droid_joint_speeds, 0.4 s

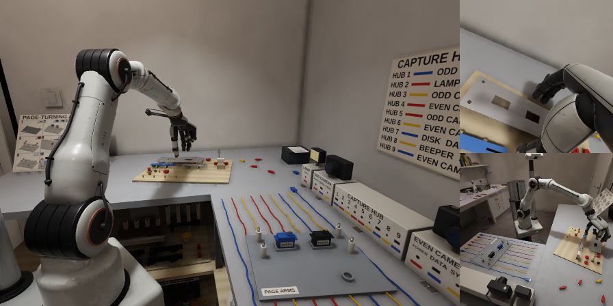R joints -36 24 83 -18 43 0, 635 429 84, 0 -2 -100, 87 50 -1, 95, tips 21 8 177, 34 124 178, 9 125 178, -14 57 93, -30 55 85. Torso joints 333. Base. Camera -17 -500 380, 71 65 -27, 67 -74 0

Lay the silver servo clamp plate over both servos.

[0.01, 0.19, -0.15, 0.33, -0.05, -0.48, 0.30, 0.000, 0.000, 0.000, 0.000, 0.000, 0.000, 0.000, 0.000, 0.000, 0.000, 0.000, 0.000, 0.000, 0.000, 0.000, 0.000, 0.000, 0.000, 0.000]
